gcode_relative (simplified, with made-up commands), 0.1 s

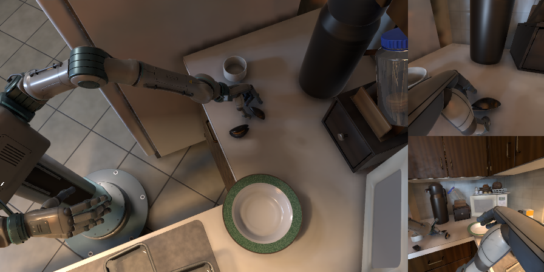R 455 37 1185, 7 77 -63, 94 16 31, 93, tips 15 -10 122, 21 103 119, 4 105 123, -13 105 119, -28 101 98. L 672 555 928, 63 -11 -77, -18 -98 0, 33, tips 16 -12 122, 15 -83 123, 7 -36 87, -9 -31 78, -18 -32 71. Camera 831 41 1889, -25 33 -91, 88 46 -8

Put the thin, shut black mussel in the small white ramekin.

T2 G91 G1 X1.0 Y-0.1 Z-2.5 A0.0 B0.0 C0.0 S32.8
